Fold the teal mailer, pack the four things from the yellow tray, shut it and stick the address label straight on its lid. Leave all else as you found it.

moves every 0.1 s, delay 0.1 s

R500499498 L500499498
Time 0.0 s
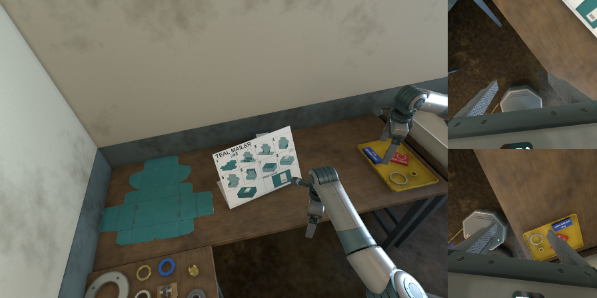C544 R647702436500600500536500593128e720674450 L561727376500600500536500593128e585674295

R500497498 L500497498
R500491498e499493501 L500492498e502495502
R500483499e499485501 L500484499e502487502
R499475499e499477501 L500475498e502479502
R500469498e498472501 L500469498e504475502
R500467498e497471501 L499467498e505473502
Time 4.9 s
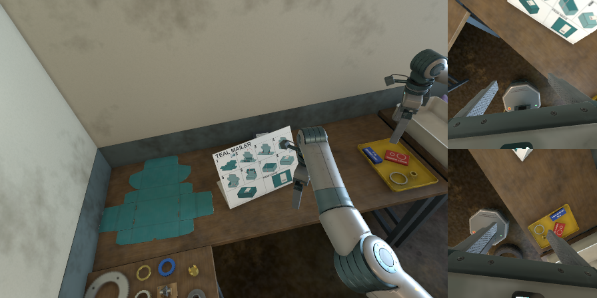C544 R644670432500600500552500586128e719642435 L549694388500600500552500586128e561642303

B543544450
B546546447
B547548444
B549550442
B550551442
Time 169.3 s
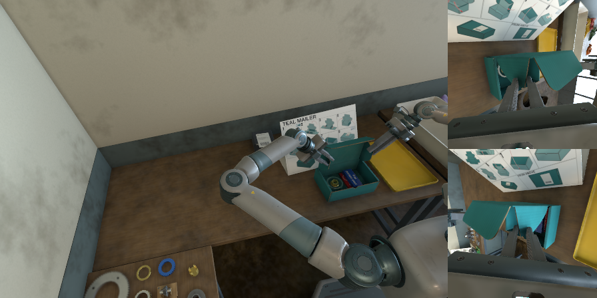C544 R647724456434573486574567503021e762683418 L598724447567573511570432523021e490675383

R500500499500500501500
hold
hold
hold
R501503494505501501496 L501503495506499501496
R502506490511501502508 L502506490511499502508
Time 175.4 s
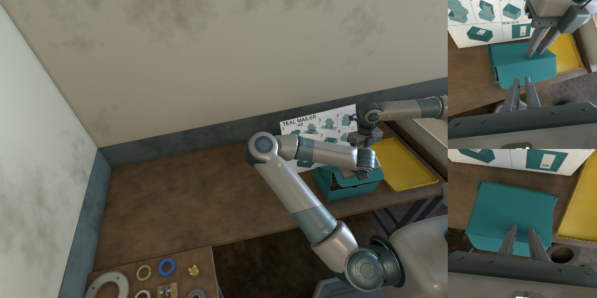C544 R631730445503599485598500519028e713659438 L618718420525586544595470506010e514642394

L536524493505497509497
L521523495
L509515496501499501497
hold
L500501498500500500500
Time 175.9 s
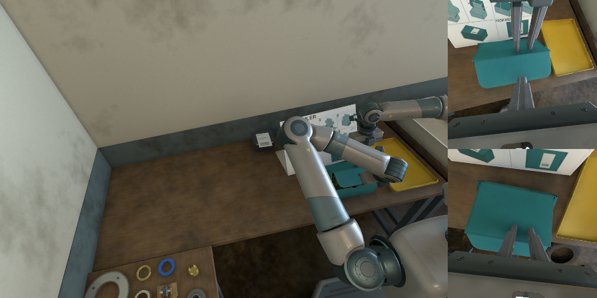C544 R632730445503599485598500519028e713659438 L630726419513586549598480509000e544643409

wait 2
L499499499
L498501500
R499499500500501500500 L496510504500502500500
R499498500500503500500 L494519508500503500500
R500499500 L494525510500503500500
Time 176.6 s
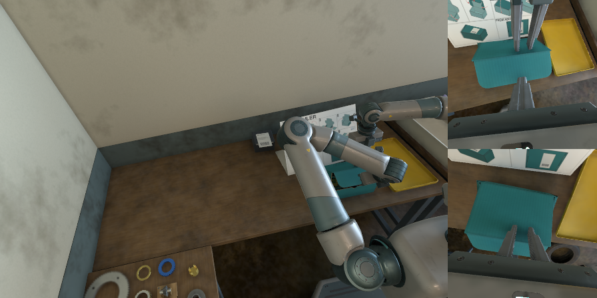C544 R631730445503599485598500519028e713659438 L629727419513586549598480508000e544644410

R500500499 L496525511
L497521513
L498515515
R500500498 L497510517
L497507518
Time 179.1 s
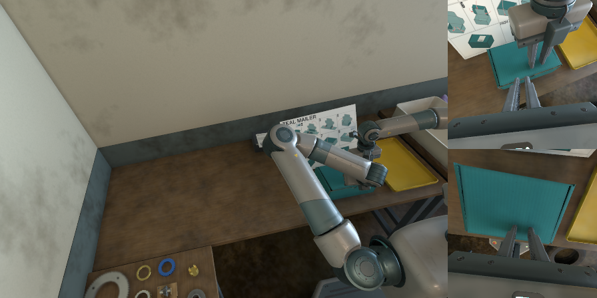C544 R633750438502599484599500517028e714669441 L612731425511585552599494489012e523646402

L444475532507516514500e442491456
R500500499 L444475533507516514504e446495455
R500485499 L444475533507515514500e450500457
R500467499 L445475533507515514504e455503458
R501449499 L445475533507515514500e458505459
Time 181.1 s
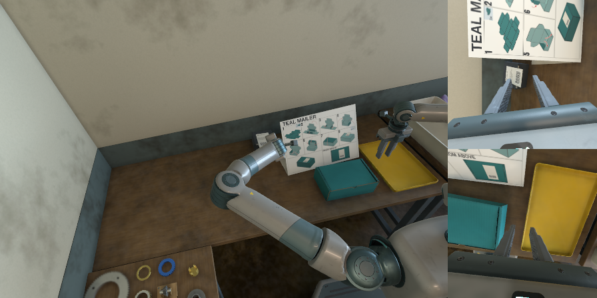C544 R669740463500600500598500519037e746667427 L538734489507568573529569433053e485665373

L485535537506513511500e513518523
L490526528505510509500e513514521
L495515516503506505500e509509514
L499506507502503502503e506505509
hold
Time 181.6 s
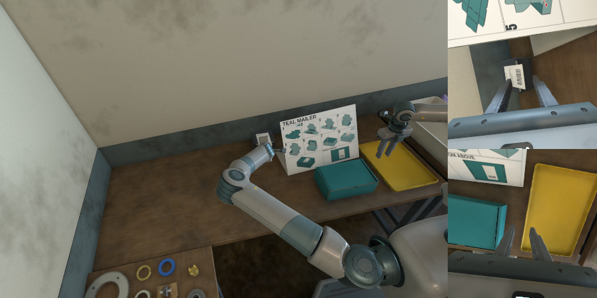C544 R669740463500600500598500519037e746667427 L531748503510564576506576435053e489672381

hold
L501499499
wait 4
R501499499
L501498499
hold
R501499499
hold
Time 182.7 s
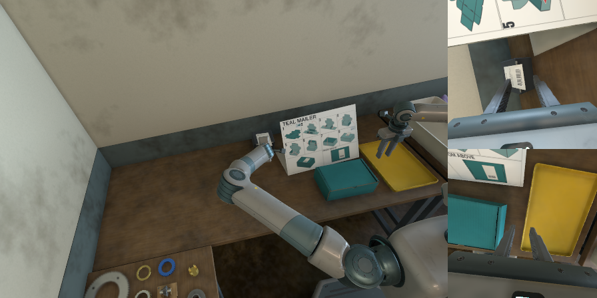C544 R669740463500600500598500519037e746667427 L531748504511563577506577436056e489672382

L501499499
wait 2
L501501505
L501503515
L502504522
L503503524e516509520
L502502518e511511514
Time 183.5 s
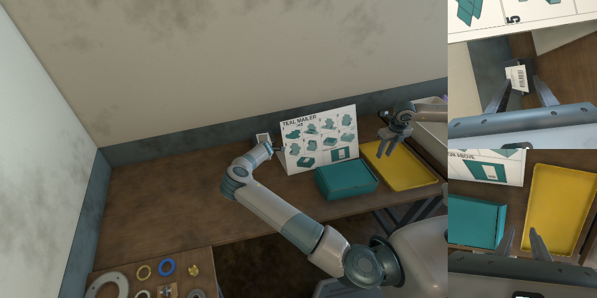C544 R669740463500600500598500519037e746667427 L531750509511563577506576436056e492672385

hold
L501499503
L501498500500500501495
hold
L501499499500500500495
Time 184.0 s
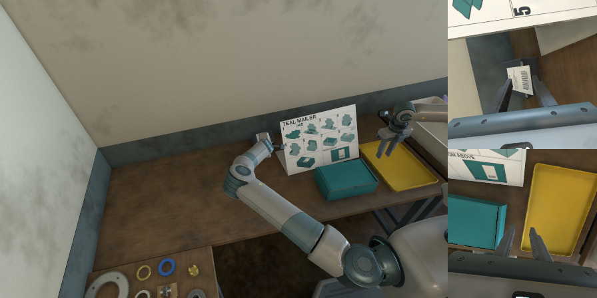C544 R669740463500600500598500519037e746667427 L532750513510564576505576436051e494675388

L500499499
L500499499501500500495
hold
L500499499500500500495
hold
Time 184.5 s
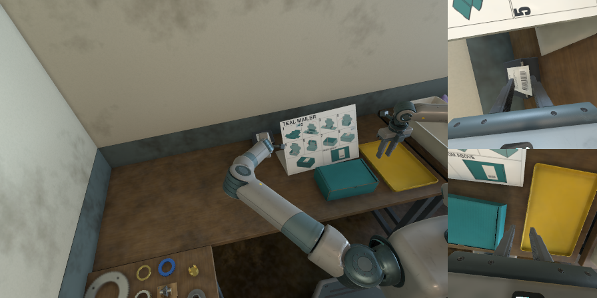C544 R669740463500600500598500519037e746667427 L532750513510563577505577436036e494675388

L500499499500500500495
L501499499
L501499499500500500495
hold
L501499499500500500495
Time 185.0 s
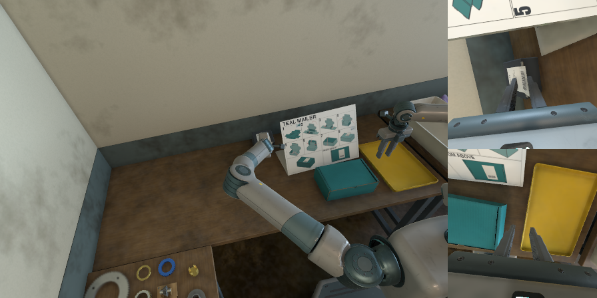C544 R669740463500600500598500519037e746667427 L532750513511564576505576436026e494675388

hold
L500500499500500500495
L500499499
L500499498500500500495
hold
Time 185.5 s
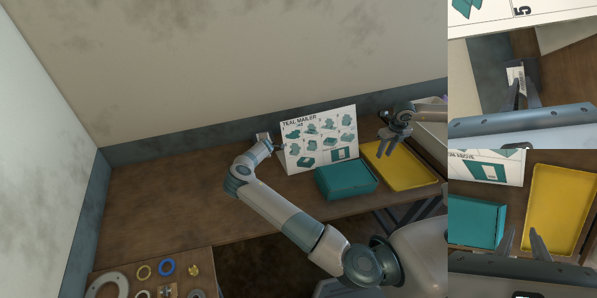C544 R669740463500600500598500519037e746667427 L532750513511564576505576436011e494674388

L501499499500500500497
hold
L501499499501500500497
hold
hold
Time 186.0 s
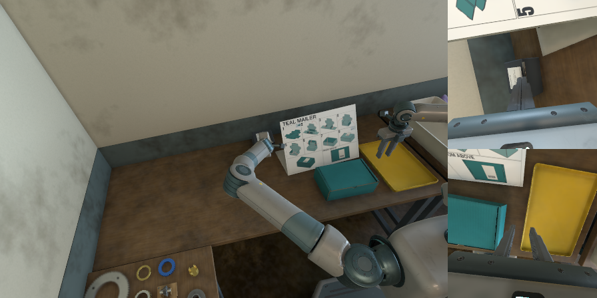C544 R669740463500600500598500519037e746667427 L532749514511563577505577436000e494674388

hold
hold
L499496497
L499488499
L499478502
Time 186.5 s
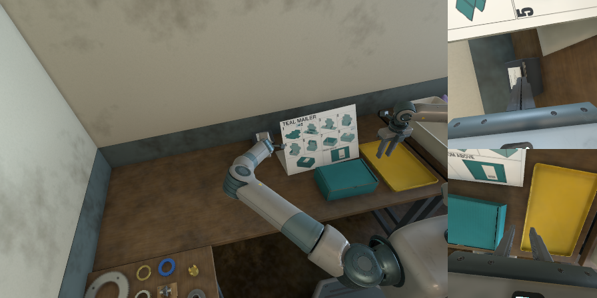C544 R669740463500600500598500519037e746667427 L532749514511563577506577437001e494675388

L499471506e506488504
L500469511e508490506
L500472515499500500500e512491510
L500472516
L500470514
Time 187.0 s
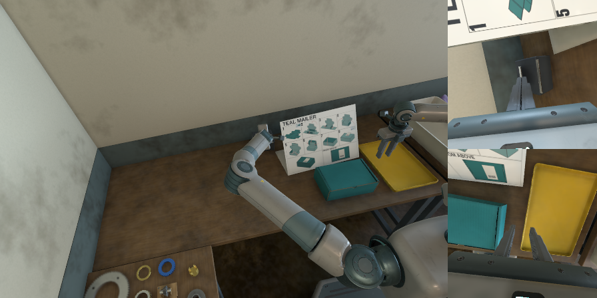C544 R669740463500600500598500519037e746667427 L531738518511563577506576436000e496670389

L500469508
L500469503
L500475500
L500485499
hold
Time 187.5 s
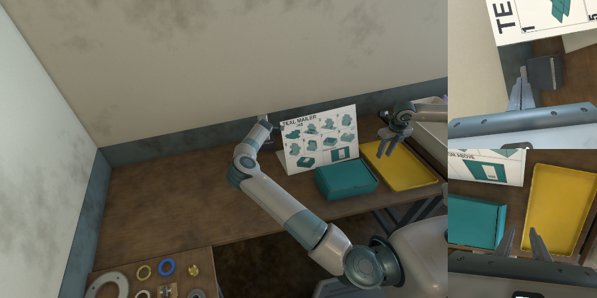C544 R669740463500600500598500519037e746667427 L531727521511564576506576436000e498665390

hold
hold
L501498496
L502498484
L502498468500499500500e486492483
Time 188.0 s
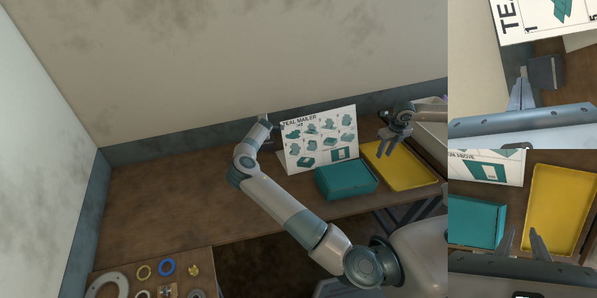C544 R669740463500600500598500519037e746667427 L531726521511564576506576436000e498664390

L503498451e477491472
L504498440500498500500e471494464
L504499434500498500500e469499460
L504499432500498500500e470504460
L504499432e471505458
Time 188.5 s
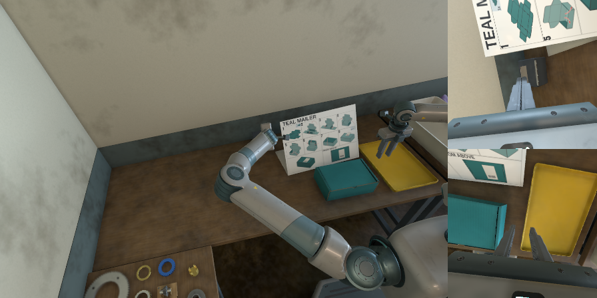C544 R669740463500600500598500519037e746667427 L533725499508563577507577436000e488661377

L505498432500498500500e474505459
L508499432
L513499433499498500500
L523498438
L534498444499498500500
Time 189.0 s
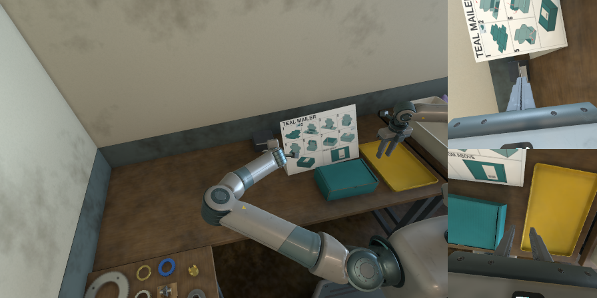C544 R669740463500600500598500519037e746667427 L537725471506563578509577437000e477664358

L546498455e507494512
L555498466e518487530
L563497479e528482546
R501499499 L566497489e537482556
L568497495e546482561
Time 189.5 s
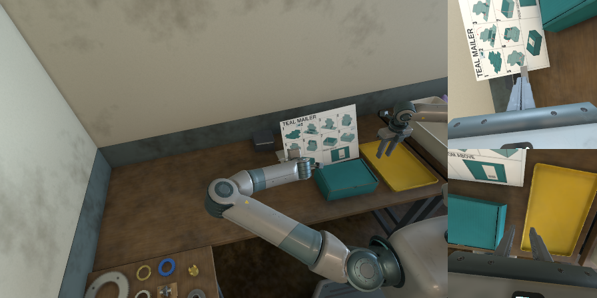C544 R669740463500600500598500519037e746667427 L561724456505563577510577437000e484660368

L568498497e552483561
L568498496e556485558
L568499494e559487555
L567501491e563491552
L567502488e566492548
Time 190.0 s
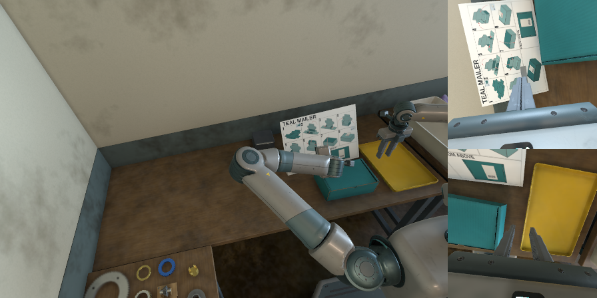C544 R669740463500600500598500519037e746667427 L587724456505564577510576436000e502654389

L565504484e568495543
L564505481e570497539
L563506479e571501535
L561506479e571501529
L553505481
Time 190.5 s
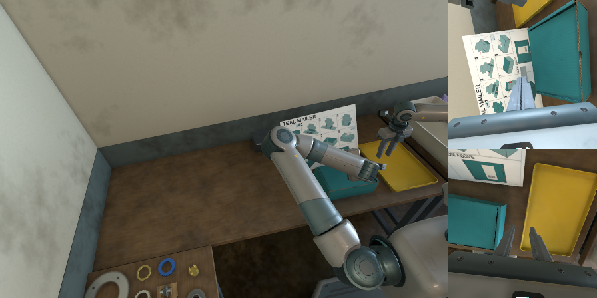C544 R669740463500600500598500519037e746667427 L615726450505564577510576436000e531651408

L542504484
L525502490
L511501494
hold
hold
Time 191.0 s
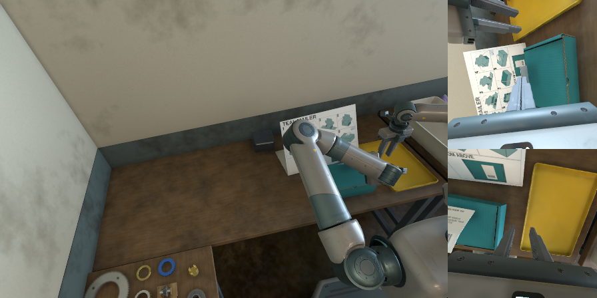C544 R669740463500600500598500519037e746667427 L629728446505563577510577436000e550652415

L500499499
hold
L500502499
L499508499
L498512499
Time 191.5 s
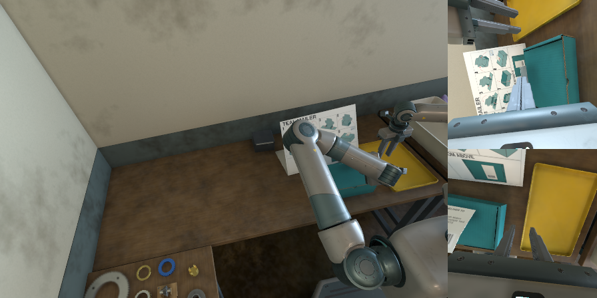C544 R669740463500600500598500519037e746667427 L629729446505564577510576436000e551653416

L498513500
L499512498
L499510495
L500508492
L500508490
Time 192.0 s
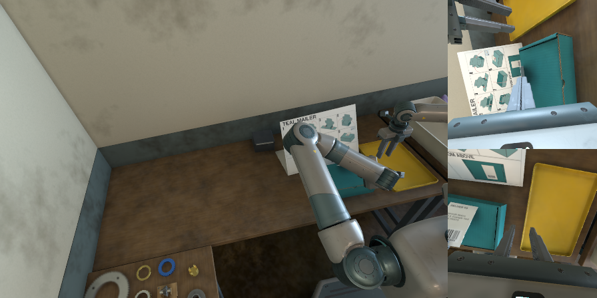C544 R669740463500600500598500519037e746667427 L629733445505563577510577436000e552657417

L500511489
L501514488
L501517488
L501517490
L500517492e507513505
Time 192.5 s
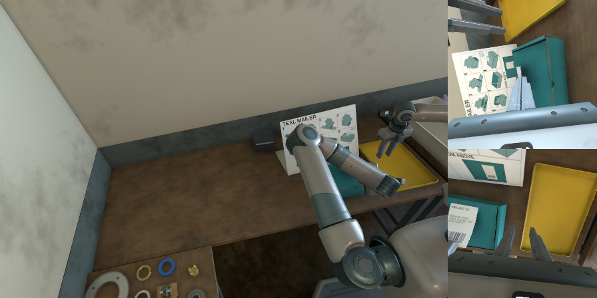C544 R669740463500600500598500519037e746667427 L629740441505563577510577436000e556662420

L500517493e505513505
L499515495e503512504
L499512496e502511503
L499508498e500507502
hold
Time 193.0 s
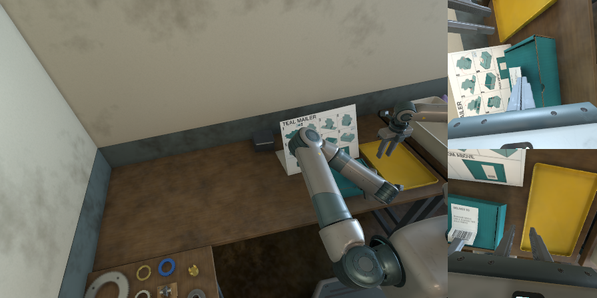C544 R669740463500600500598500519037e746667427 L630746439505563577510577436000e558667421

hold
hold
hold
hold
L498499498
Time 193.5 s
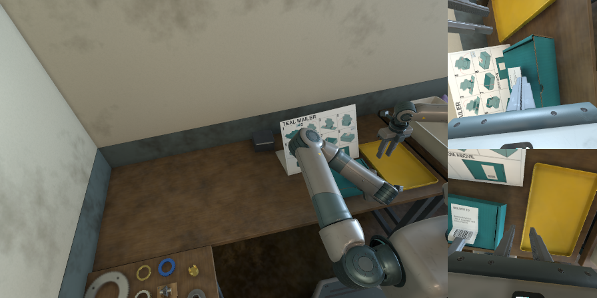C544 R669740463500600500598500519037e746667427 L630747439505564577510576436000e558667421

hold
hold
L498499499
hold
hold
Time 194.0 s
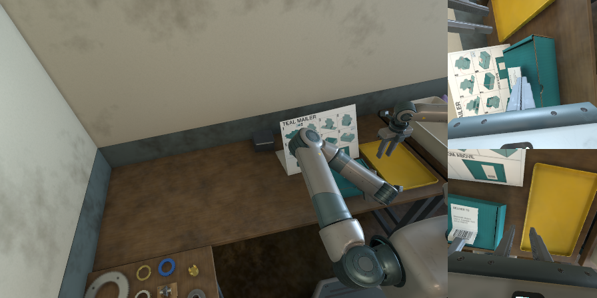C544 R669740463500600500598500519037e746667427 L629747439505563577510577436000e558667421

R485499498 L499497501500500500514
R469499496501501500500 L498494502
R453499495 L499491499
R444499494501502500500e456494522 L498489494
R440499494e451494522 L496482487
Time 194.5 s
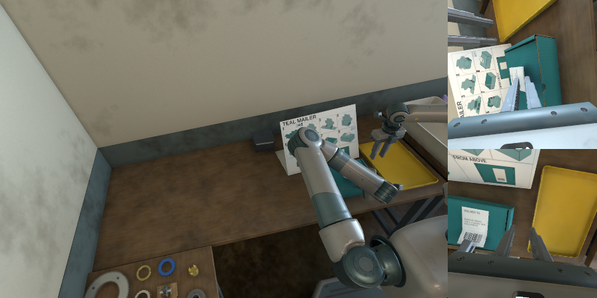C544 R659740462500600501598500518037e740666431 L629745439505564577510576436014e557666421

R439499494501501501500e450494520 L491473485
R440500494502501501500 L478465495
R441503494 L463461508500500499500
R450515494 L451467518497500495500
R462527496501501500500 L445476521493501491504e395487458
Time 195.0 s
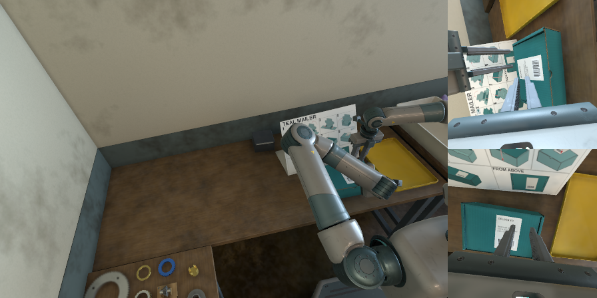C544 R634741459500600502599500516037e719663438 L621733438506564577510576436014e549657417

R478531497 L444488521490502486500e389495446
R490527498 L445495520488502484500e391509439
R498517499 L445500519486502482500e399520433
R500507499 L444502518485502481504e411525430
R500495499 L443502519485502480500
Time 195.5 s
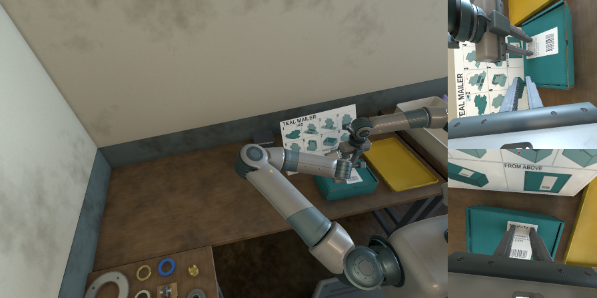C544 R627751458500600503599500515036e709669442 L597729446522573565523561424023e506656394

R501488497 L443501520485502480500
R503486483 L443500520486502480500
R505491467 L444498520486502480505e463530453
R505504467 L445499521486502480500e472538466
R504514480 L447499522486502480500
